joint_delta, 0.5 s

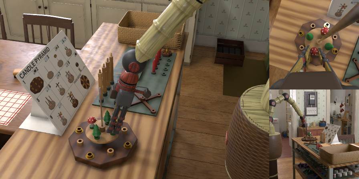R joints -15 16 38 89 5 21 -10, 634 168 111, 25 10 -96, 35 -94 0, 29. Torso joints 310. Base. Camera 365 1044 907, 18 -80 -57, -97 -23 2

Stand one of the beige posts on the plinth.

R500500500500500500500514 B500500500
